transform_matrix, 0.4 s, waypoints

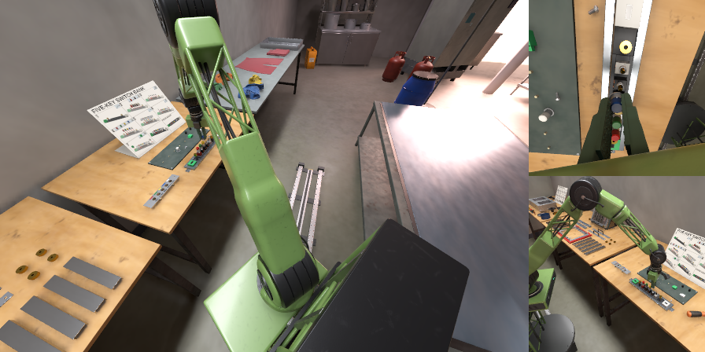R 863 -174 72, 0 0 -100, -64 -77 0, 14. Base. Camera -1 141 676, 50 -46 -74, -68 -74 0
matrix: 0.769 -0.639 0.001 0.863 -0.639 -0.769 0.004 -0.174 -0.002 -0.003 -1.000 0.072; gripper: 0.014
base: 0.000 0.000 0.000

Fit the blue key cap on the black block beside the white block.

matrix: 0.759 -0.651 -0.001 0.862 -0.651 -0.759 0.004 -0.182 -0.003 -0.002 -1.000 0.060; gripper: 0.009
